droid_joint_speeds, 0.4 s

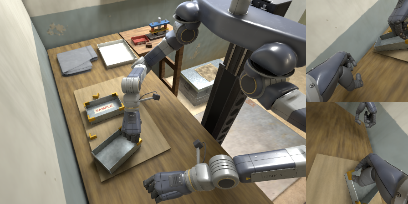R joints 24 47 -68 94 51 -72 -9, 467 27 83, 1 -1 -100, 46 89 0, 5, tips 15 32 124, 16 62 126, 6 43 74, -10 41 66, -22 39 59. L joints 81 88 -112 108 68 -14 15, 504 268 129, 31 -15 -94, -85 40 -34, 14, tips 18 -26 106, 17 -68 108, 6 -44 74, -10 -40 66, -21 -39 59. Torso joints 568. Base. Camera 609 437 761, -33 -61 -72, -88 48 0

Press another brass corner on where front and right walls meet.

[0.02, -0.07, -0.03, -0.08, 0.03, 0.07, -0.16, 0.94, 0.000, 0.000, 0.000, 0.000, 0.000, 0.000, 0.000, 0.000, 0.000, 0.000, 0.000, 0.000, 0.000, 0.000, 0.000, -0.01, 0.00, 0.00, -0.01, 0.01, 0.00, 0.00, 0.85, 0.000, 0.000, 0.000, 0.000, 0.000, 0.000, 0.000, 0.000, 0.000, 0.000, 0.000, 0.000, 0.000, 0.000, 0.000, 0.000, 0.000, 0.000, 0.000]
